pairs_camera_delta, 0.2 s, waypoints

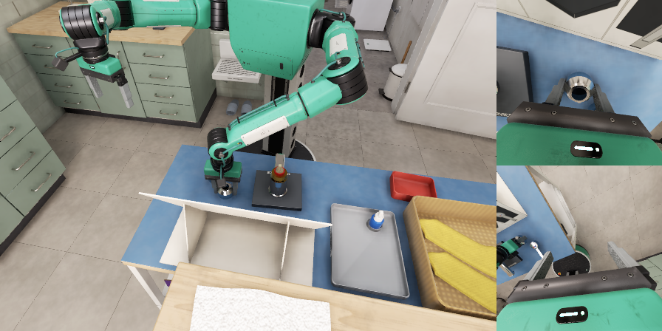R -393 -198 826, 1 69 73, -90 -31 31, 110. L -76 83 950, 2 69 72, -99 -8 10, 54. Camera 759, -1 -69 -72

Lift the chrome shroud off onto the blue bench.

R: position x=+0 y=+0 z=+0 | L: position x=+0 y=+1 z=+1 grip=+16
